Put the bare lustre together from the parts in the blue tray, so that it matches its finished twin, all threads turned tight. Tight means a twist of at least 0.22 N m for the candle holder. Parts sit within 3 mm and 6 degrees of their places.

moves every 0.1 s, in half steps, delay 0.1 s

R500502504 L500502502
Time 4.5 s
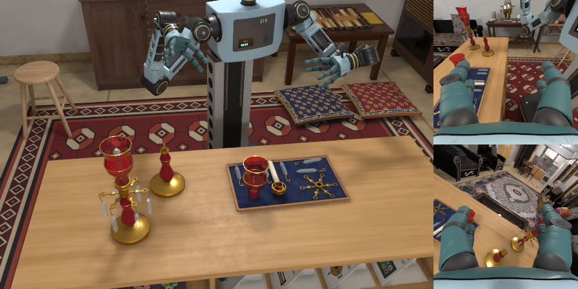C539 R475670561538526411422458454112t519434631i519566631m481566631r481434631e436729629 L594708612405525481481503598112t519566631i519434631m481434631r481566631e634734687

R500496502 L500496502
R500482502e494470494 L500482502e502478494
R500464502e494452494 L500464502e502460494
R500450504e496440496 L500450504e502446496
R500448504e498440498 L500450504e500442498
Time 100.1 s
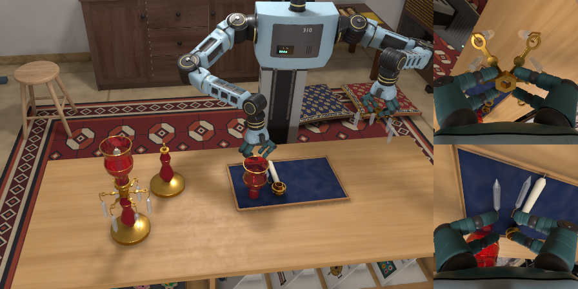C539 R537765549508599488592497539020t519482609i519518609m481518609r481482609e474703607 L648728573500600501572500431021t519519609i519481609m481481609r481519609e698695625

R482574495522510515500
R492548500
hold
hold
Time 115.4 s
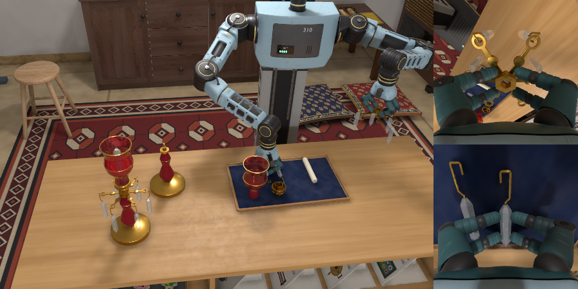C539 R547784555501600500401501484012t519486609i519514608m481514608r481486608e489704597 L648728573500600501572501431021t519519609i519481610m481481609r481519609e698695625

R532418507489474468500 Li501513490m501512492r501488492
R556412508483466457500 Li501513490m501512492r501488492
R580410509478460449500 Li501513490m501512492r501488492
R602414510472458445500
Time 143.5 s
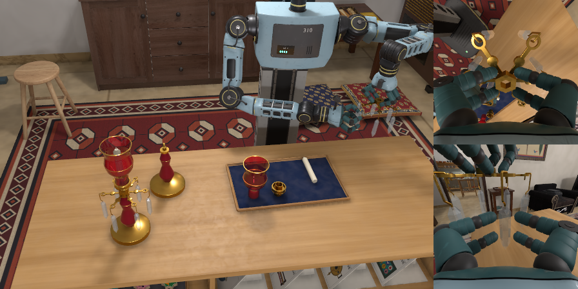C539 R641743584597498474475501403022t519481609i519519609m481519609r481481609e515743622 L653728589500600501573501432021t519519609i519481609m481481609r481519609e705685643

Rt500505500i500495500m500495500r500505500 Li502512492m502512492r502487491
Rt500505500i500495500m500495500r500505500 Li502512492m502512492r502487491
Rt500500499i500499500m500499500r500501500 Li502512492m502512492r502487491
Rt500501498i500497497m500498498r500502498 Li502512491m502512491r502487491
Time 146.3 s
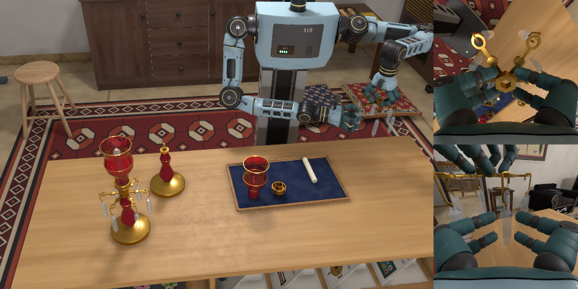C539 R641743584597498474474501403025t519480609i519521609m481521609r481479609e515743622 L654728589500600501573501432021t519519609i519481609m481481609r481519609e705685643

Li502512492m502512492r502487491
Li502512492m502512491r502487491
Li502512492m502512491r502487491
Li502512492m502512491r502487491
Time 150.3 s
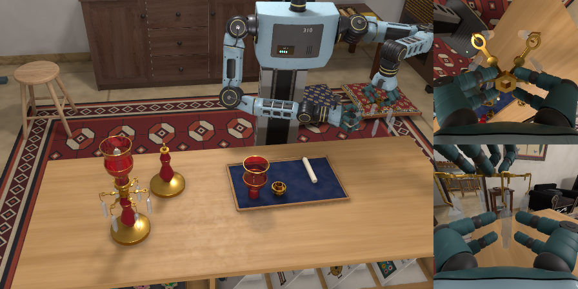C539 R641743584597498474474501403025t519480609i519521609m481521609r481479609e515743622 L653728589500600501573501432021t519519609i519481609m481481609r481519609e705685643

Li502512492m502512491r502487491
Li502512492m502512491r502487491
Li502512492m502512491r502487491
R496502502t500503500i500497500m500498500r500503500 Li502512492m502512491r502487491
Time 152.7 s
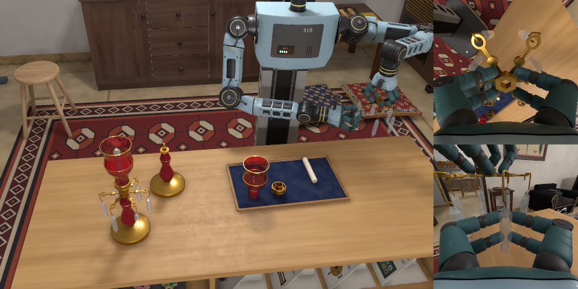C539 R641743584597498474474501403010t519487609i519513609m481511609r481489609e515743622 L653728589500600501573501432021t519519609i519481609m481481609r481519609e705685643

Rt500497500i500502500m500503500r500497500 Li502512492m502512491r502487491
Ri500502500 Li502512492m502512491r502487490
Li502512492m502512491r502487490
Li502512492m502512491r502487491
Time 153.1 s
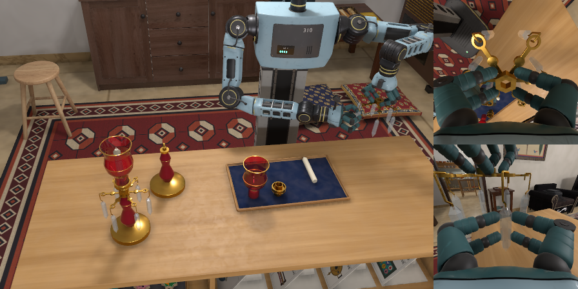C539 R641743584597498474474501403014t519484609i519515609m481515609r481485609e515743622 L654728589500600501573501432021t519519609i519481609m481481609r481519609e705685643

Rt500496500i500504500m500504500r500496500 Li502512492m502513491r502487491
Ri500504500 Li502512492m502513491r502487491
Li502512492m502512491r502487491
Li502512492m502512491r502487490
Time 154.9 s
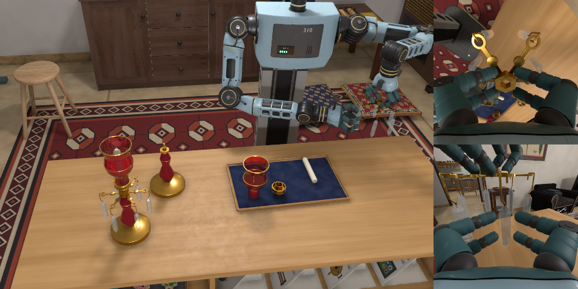C539 R641743584597498474474501403024t519480609i519520609m481519609r481480609e514743622 L654728586501600501563501422022t519519609i519481609m481481609r481519609e705686641

L497500480500538500500i502504497m501505497r501495496
L497498484498532500500i502504497m501505497r501495497
L496498490498524500500i501504497m501505497r501495497
L496498494i501504497m501505497r501495497
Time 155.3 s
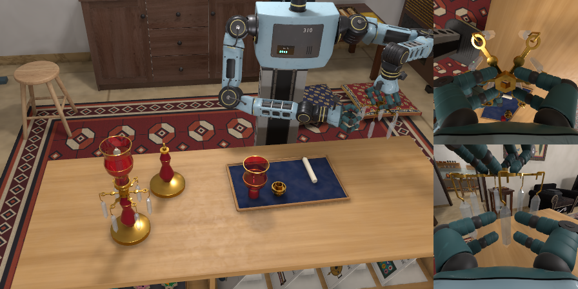C539 R641743584597498474474501403024t519480609i519520609m481520609r481480609e514743622 L654728583501600501546501411022t519519609i519481609m481481609r481519608e704689638

Li501504497m501505497r501495497
L498500500i501504497m501505497r501496497
Li501504497m501505497r501496497
Rt500502500i500497500m500497500r500503500 Lt500498499i501504498m501505498r501496498
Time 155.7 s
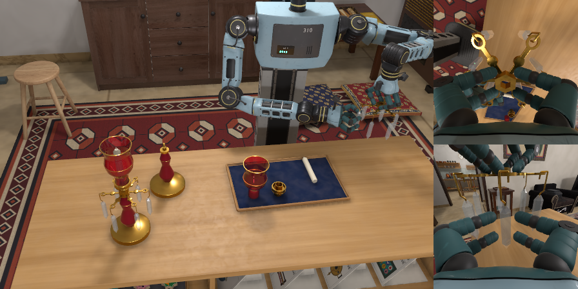C539 R641743584597498474474501403024t519480609i519520609m481519609r481480609e514743622 L654728582501600501542500409022t519519609i519481609m481481609r481519608e704690637

Rt500505500i500495500m500495500r500505500 Li501504498m501504498r501496498
Rt500505500i500495500m500495500r500505500 Li501504498m501504498r501496498
Rt500505500i500495500m500495500r500505500 Li501504497m501504497r501496497
Rt500505500i500495500m500495500r500505500 Li501504497m501504497r501496497
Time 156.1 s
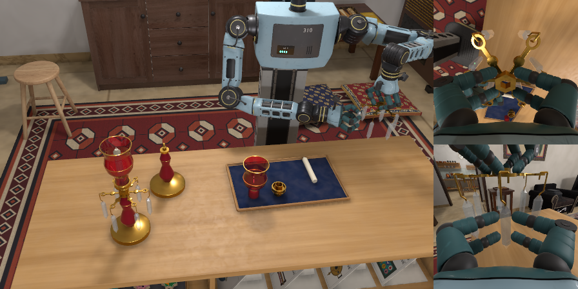C539 R641743584597498474474501403015t519484609i519515609m481515609r481485609e514743622 L654728582501600501542500409022t519519609i519481609m481481609r481519609e704689637

Rt500505500i500495500m500495500r500505500 Li501504497m501504497r501496497
Rt500501499i500499499m500499499r500501499 Li501504498m501504498r501496498
Rt500501498i500496497m500496497r500504497 L498500502500502500500i501504498m501504498r501496498
Rt500502497i500495496m500495496r500504496 Li501504498m501504498r501496498
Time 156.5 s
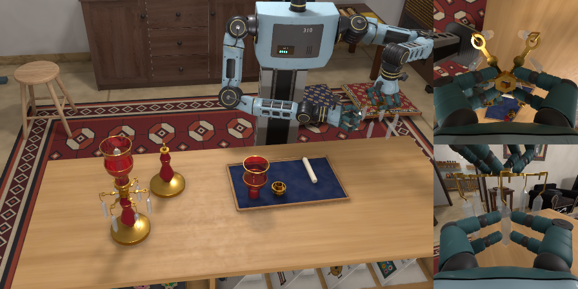C539 R641743584597498474474501403011t519487610i519514610m481514610r481487610e514743622 L654728582501600501542500409022t519519609i519481609m481481609r481519608e704689637

Ri500496497 Li501504498m501504498r501496498
Rm500496497 Li501504498m501504498r501496498
Rt500502499 L498498504i501504498m501504498r501496498
Li501504498m501504498r501496498
Li501504498m501504498r501496498
Li501504497m501504497r501496497
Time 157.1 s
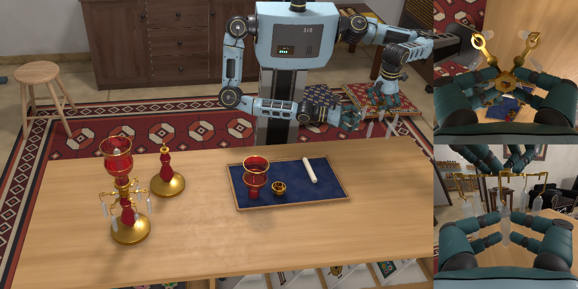C539 R641743584597498474474501403010t519487609i519513609m481513609r481487609e514743622 L654728582501600501542500409022t519519609i519481609m481481609r481519609e704689637

Li501504497m501504497r501496497
L496500500500502500500i501504497m501504497r501496497
L494500498500506500500i501504498m501504498r501496498
L492500494500514500500i501504498m501504498r501496498
L492500492500520500500i501504498m501504498r501496498
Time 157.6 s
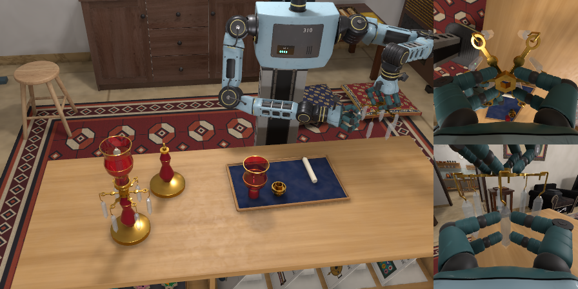C539 R641743584597498474474501403010t519487609i519513609m481513609r481487609e514743622 L653728582501600501541500409022t519519609i519481609m481481609r481519609e704690637

L490500488500528500500i501504498m501504498r501496498
L489500484500534500500i501504498m501504498r501496498
L487500482498538500500i501504498m501504498r501496498
L487500482498540500500i501504497m501504497r501496497
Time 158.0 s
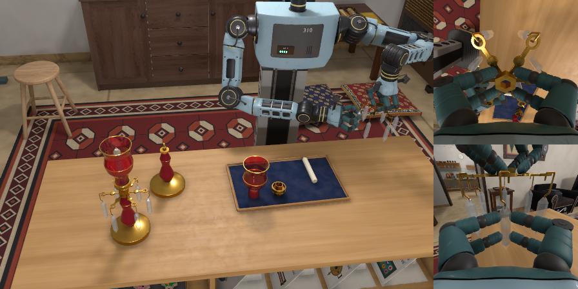C539 R641743584597498474474501403010t519487609i519513609m481513609r481487609e514743622 L652728580501600501528501404022t519519609i519481609m481481609r481519609e703692634

L489498482498540500500i501504497m501504497r501496497
L489498482498540500500i501504498m501504498r501496498
L487498484500540498500i501504498m501504498r501496498
L487500484500540498500i501504498m501504498r501496498
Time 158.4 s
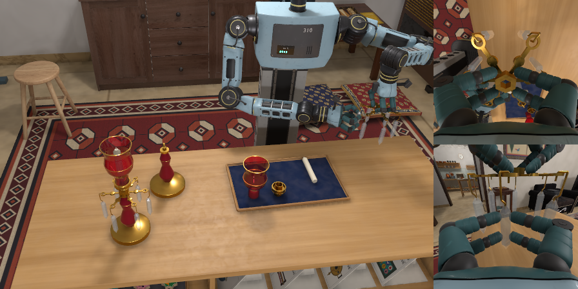C539 R641743584597498474474501403010t519487609i519513609m481513609r481487609e515743622 L651728577501600500506500400022t519519609i519481609m481481609r481519609e701694630

L486500486500538500500i501504498m501504498r501496498
L486500488498534500500i501504498m501504498r501496498
L488498490498528500500i501504498m501504498r501496498
L490498494498522500500i501504498m501504498r501496498
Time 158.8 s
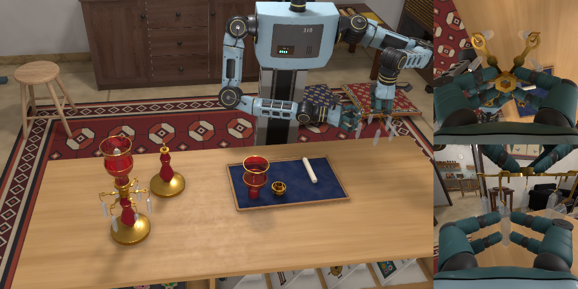C539 R641743584597498474474501403010t519487609i519513609m481513609r481487609e515743622 L649728574501600500485501401022t519519609i519481609m481481609r481519609e699696626

Li501504498m501504498r501496498
L494498500i501504497m501504497r501496497
Li501504497m501504497r501496497
L498498502i501504498m501504498r501496498
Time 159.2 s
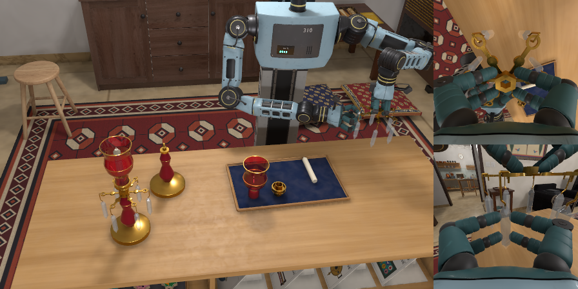C539 R641743584597498474474501403010t519487609i519513609m481513609r481487609e515743622 L648728573501600500476500403022t519519609i519481609m481481609r481519609e698696625

Li501504498m501504498r501496498
Li501504498m501504498r501496498
Li501504497m501504497r501496497
Li501504497m501504497r501496497
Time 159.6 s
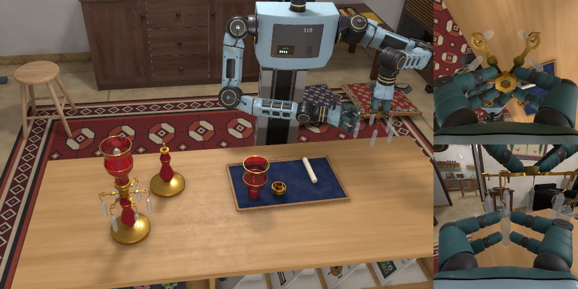C539 R641743584597498474475501403010t519487609i519513609m481513609r481487609e515743622 L648728573501600500476500403022t519519609i519481609m481481609r481519609e698696625

Li501504497m501504497r501496497
Rt500501499i500498498m500498498r500502498 Li501504498m501504498r501496498
Rt500501500i500499500m500499500r500501500 Li501504498m501504498r501496498
Rt500498500i500502500m500502500r500498500 Li501504498m501504498r501496498
Rt500496500i500504500m500504500r500496500 Li501504497m501504497r501496497
Rt500495500i500505500m500505500r500495500 Li501504497m501504497r501496497
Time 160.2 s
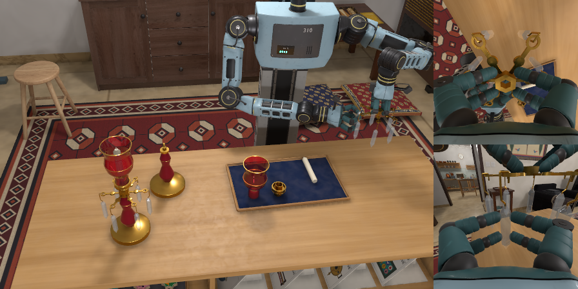C539 R641743584597498474475501403011t519486609i519513609m481514609r481486609e515743622 L648728573501600500476500403022t519519609i519481609m481481609r481519609e698696625

Ri500505500 Li501504497m501504497r501496497
Ri500503500m500503500 Li501504498m501504498r501496498
Li501504498m501504498r501496498
Rr500499500 Li501504498m501504498r501496498
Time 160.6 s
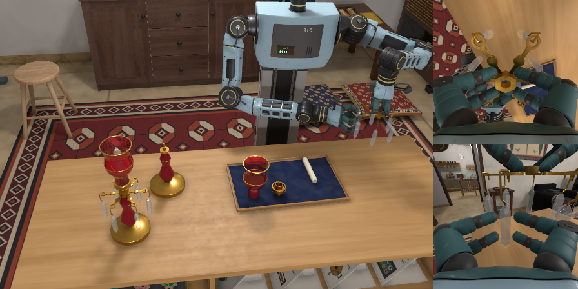C539 R641743584597498474474501403022t519481609i519519609m481519609r481481609e515743622 L648728573501600500476500403022t519519609i519481609m481481609r481519609e698696625

R496500502 L500500504500496500500i501504498m501504498r501496498
L502500506500490500500i501504498m501504498r501496498
L506500510500480500500i501504498m501504498r501496498
L510498514500472500500i501504498m501504498r501496498
L513498518500466500500i501504498m501504498r501496498
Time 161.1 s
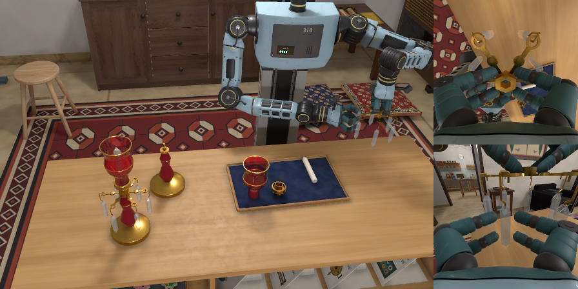C539 R640743584597498474474501403022t519481609i519519609m481519609r481481609e514743622 L648728573501600500482500402022t519519609i519481609m481481609r481519609e699696626

R498502502 L513498520500460498500i501504498m501504498r501496498
L513500522500458500500i501504498m501504498r501496498
L511500524500456500500i501504498m501504498r501496498
L511500526502456500500t500497498i501504498m501504498r501496498
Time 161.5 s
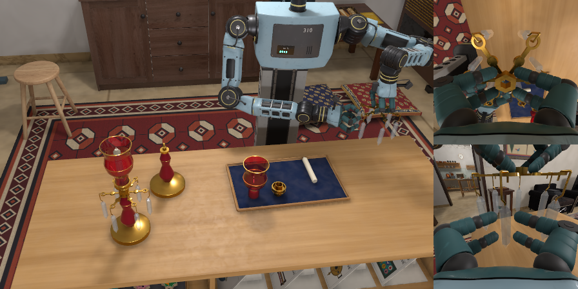C539 R640743584597498475475501403022t519481609i519519609m481519609r481481609e514743622 L651728576501600500503500400022t519519609i519481609m481481609r481519609e700694629

L509498526502454500500i501504498m501504498r501496498
L509498526500454500500i501504498m501504498r501496498
L507500526500456500500i501504497m501504497r501496497
L505500528500456498500i501504497m501504497r501496498
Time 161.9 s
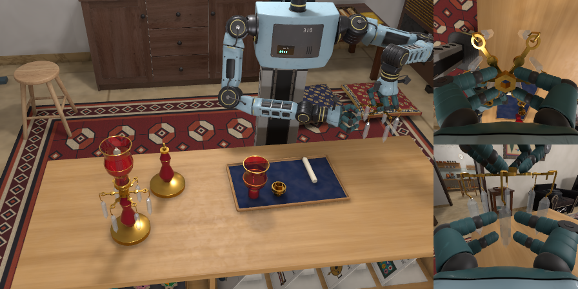C539 R640743584597498475475501403022t519481609i519519609m481519609r481481609e514743622 L653728580501600500528500404022t519519609i519481609m481481609r481519609e702692634

L503500528500456500500i501504497m501504497r501496498
L501498528500456500500i501505498m501504498r501496498
L501498528502456500500i501505498m501504498r501496498
L499500526502460500500i501505498m501504498r501496498
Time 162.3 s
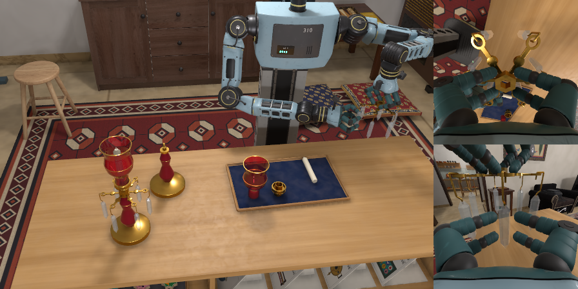C539 R640743584597498475475501403022t519481609i519519609m481519609r481481609e514743622 L653728584501600500551500414022t519519609i519481609m481481609r481519609e704689638

L497500524502464500500i501505497m501504497r501496498
L497500518500472500500i501505497m501504497r501496498
L498500514500480500500i501505497m501504497r501496498
Li501505497m501504497r501496498
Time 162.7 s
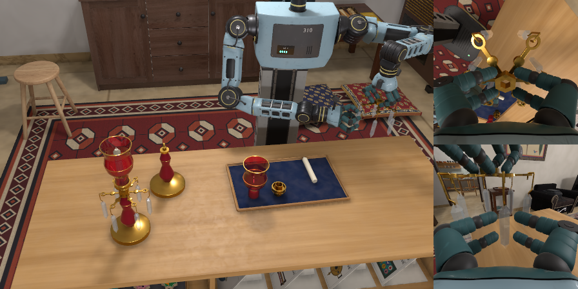C539 R640743584597498475475501403022t519481609i519519609m481519609r481481609e514743622 L653728587501600501566500425022t519519609i519481609m481481609r481519609e705687641

Li501505497m501504497r501496498
Li502505497m501504498r501496498
Li502505497m501504498r501496498
Rt500505500i500495500m500495500r500505500 Li502505497m501504498r501496498
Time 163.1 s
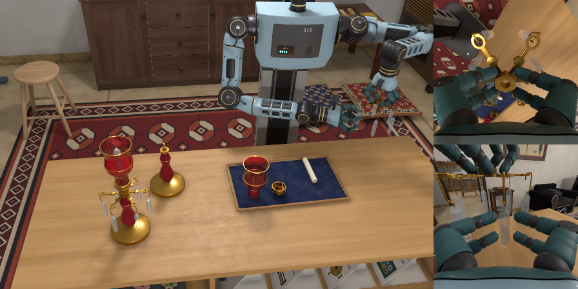C539 R640743584597498474474501403022t519481609i519519609m481519609r481481609e514743622 L653728588500600501569501427022t519519609i519481609m481481609r481519609e705686642

Li502505497m501504498r501496498
Rt500505500i500495500m500495500r500505500 Li502505497m501504498r501496498
Rt500505500i500495500m500495500r500505500 Li502505497m501504498r501496498
Rt500505500i500495500m500495500r500505500 Li502505497m501504498r501496498
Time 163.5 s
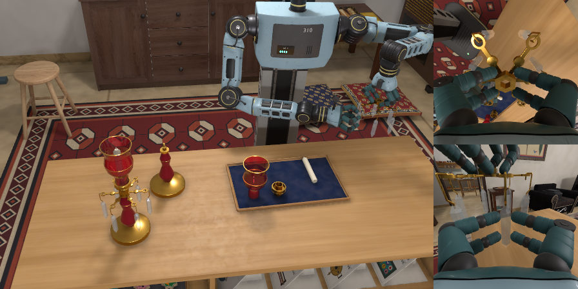C539 R640743584597498474474501403012t519486609i519514609m481515609r481485609e514743622 L653728588500600501569501427022t519519609i519481609m481481609r481519609e705686642

Rt500501499i500499499m500499499r500501499 Li501505497m501504498r501496498
Rt500501498i500497497m500497497r500503497 Li501505497m501504498r501496498
Rt500502497i500495496m500496496r500504496 Li501505497m502504498r501496498
Li501505497m502504498r501496498
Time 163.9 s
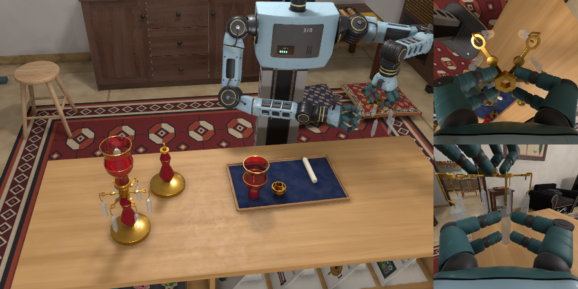C539 R640743584597498474474501403010t519487609i519514609m481513609r481487609e514743622 L653728588500600501568501427022t519519609i519481609m481481609r481519609e705686642

Li501505497m502504498r501496498
Rm500497498r500503498 Li501505497m502504498r501496498
Li501505497m502504498r501496498
Li501505497m502504498r501496498
Li501505497m502504498r501496498
Li501505497m502504498r501496498
L498500502500502500500i501505497m502504498r501496498
L498500500500506498500i501505497m502504498r501496498
L500500496500514498500i501505497m502504498r501496498
L500500492500520500500t500498499i501505497m502504498r501496498
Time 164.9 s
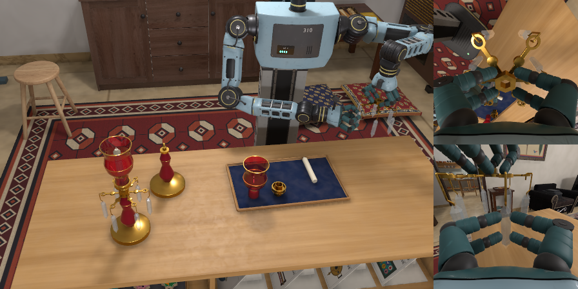C539 R640743584597498474474501403010t519487609i519513609m481513609r481487609e514743622 L653728588500600501568501426022t519519609i519481609m481481609r481519609e705686642

L500500486500528500500i501505497m502504498r501496498
L501500484498534500500i501505497m502504498r501496498
L499500482498538500500i501505497m502504498r501496498
L499500482498538500500i501505497m502504498r501496498
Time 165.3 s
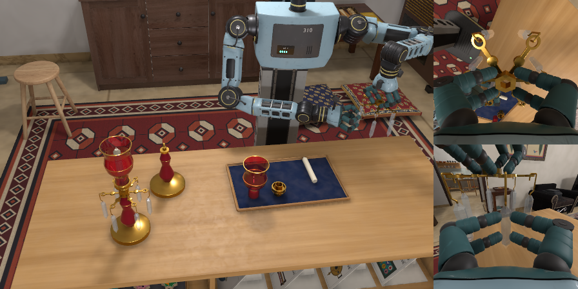C539 R640743584597498474474501403010t519487609i519513609m481513609r481487609e514743622 L654728586501600501557501418022t519519609i519481609m481481609r481519609e705688640

L497500482500538500500i501505497m502504498r501496498
L497500484500534498500i501505497m502504498r501496498
L496500486500528498500i501505497m502504498r501496498e495502480
L496498492498520498500i501504497m502504497r501496497e496502488
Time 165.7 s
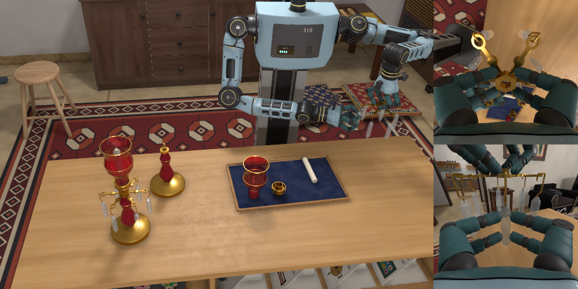C539 R640743584597498474474501403010t519487609i519513609m481513609r481487609e514743622 L654728582501600501539501408022t519519609i519481609m481481609r481519609e704690637

L496498496498514500500i501504497m502504497r501496497e498500494
Li501504497m502504497r501496497
Li501504497m502504498r501496498
Li501504497m502504498r501496498
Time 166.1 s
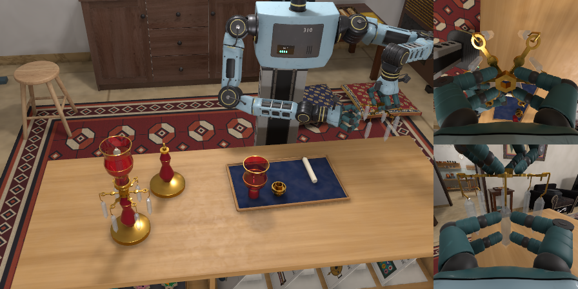C539 R640743584597498474474501403010t519487609i519513609m481513609r481487609e514742622 L653728581501600500530500405022t519519609i519481609m481481609r481519609e703690636

L498498500i501504497m502504498r501496498
Li501504497m502504498r501496497
Li501504497m502504498r501496497
Li501504497m502504498r501496497
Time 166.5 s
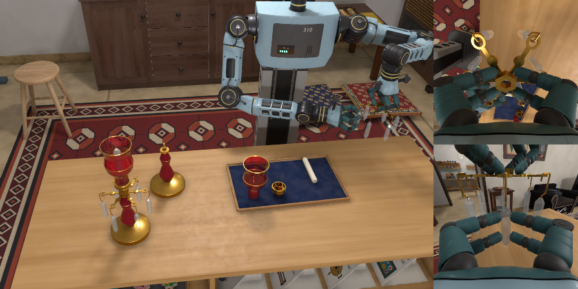C539 R640743584597498474474501403010t519487609i519513609m481513609r481487609e514742622 L653728581501600500529500404022t519519609i519481609m481481609r481519609e703690636

Li501504498m502504498r501496498
Li501504498m502504498r501496498
Li501504498m502504498r501496498
Li501504497m502504497r501496497
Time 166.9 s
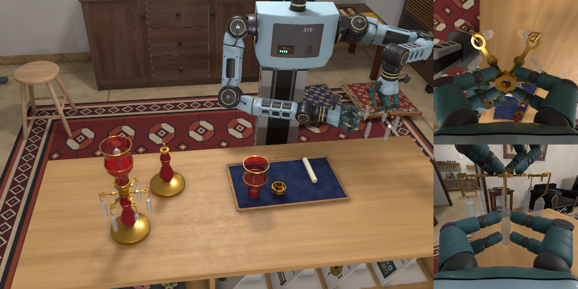C539 R640743584597498474474501403010t519487609i519513609m481513609r481487609e514742622 L653728581501600500529500404022t519519609i519481609m481481609r481519609e703690636

R498502502500498500500 Li501504497m502504497r501496497
R498502502500496500500t500501499i500497498m500498499r500502499 Li501504497m502504497r501496497
Rt500501500i500499500m500499500r500501500 Li501504498m502504498r501496497
Rt500499500i500501500m500501500r500499500 Li501504498m502504498r501496497
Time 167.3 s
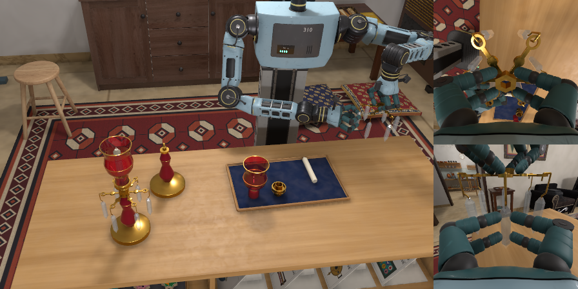C539 R640743584597499476476501403010t519487609i519513609m481513609r481487609e514742621 L653728581501600500529500404022t519519609i519481609m481481609r481519609e703690636

Rt500497500i500504500m500504500r500497500 Li501504498m502504498r501496498
Rt500494500i500506500m500506500r500494500 Li501504498m502504498r501496498
Rt500492500i500507500m500507500r500493500 Li501504498m502504498r501496498
Rt500495500i500505500m500505500 Li501504498m502504498r501496498
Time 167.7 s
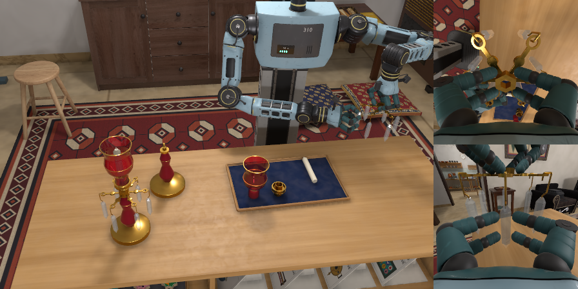C539 R640743584597499476476501403019t519483609i519518609m481518609r481483609e514741620 L653728581501600500529500404022t519519609i519481609m481481609r481519609e703690636

Rr500497500 Li501504498m502504498r501496498
R494500504 Li501504497m502504497r501496497
R476500507 Lt500497498i501504497m502504497r501496497
R451502514 Li501504498m502504498r501496498
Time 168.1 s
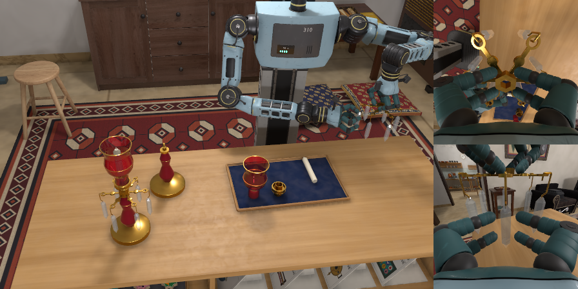C539 R640743584597499476476501403026t519479609i519521609m481521609r481479609e513741620 L653728581501600500530500404022t519519609i519481609m481481609r481519609e703690636

R415502521 Li501504498m502504498r501496498
R383502526500504502500 Li501504498m502504498r501496498
R353500521502512506500 Li501504498m502504498r501496498
R336498510504520512500 Li501504498m502504498r501496498
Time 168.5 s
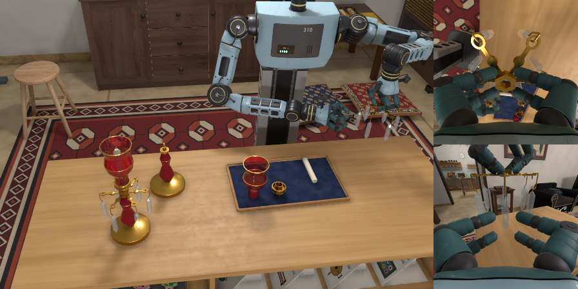C539 R627743587597500475475501403026t519479609i519521609m481521609r481479609e503741623 L653728581501600500530500404022t519519609i519481609m481481609r481519609e703690636

R326494490503524516500 Li501504498m502504498r501496498
R325492472503528518500 Li501504498m502504498r501496498
R325490454503528518500 Li501504498m502504498r501496498
R330488444505530518500 Li501504498m502504498r501496498
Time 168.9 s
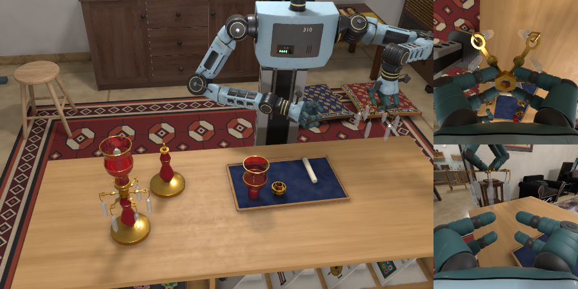C539 R599742585592509463462501407026t519479609i519521609m481521609r481479609e482738638 L653728581501600500530500404022t519519609i519481609m481481609r481519609e703690636

R330486436505530520500 Li501504497m502504497r501496497
R336486436503528520500 Li501504497m502504497r501496497
R346486439503526518500 Li501504498m502504498r501496498
R362488447503524516500 Li501505498m502504498r501496498
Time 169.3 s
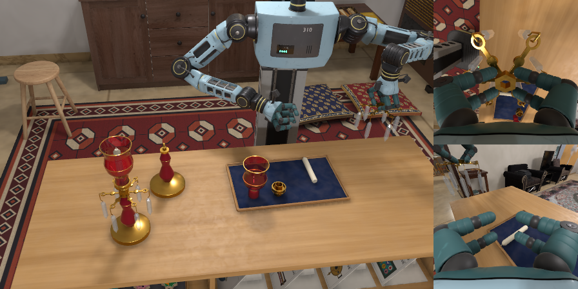C539 R573740575584520449449498414026t519479609i519521609m481521609r481479609e466725646 L653728581501600500530500404022t519519609i519481609m481481609r481519609e703690636

R387490458502520512500 Li501505498m502504498r501496498
R417492471502516508500 Li501505498m502504498r501496498
R451496482 Li501504497m502505497r501496498
R474500491500506502500 Li501504497m502505497r501496498
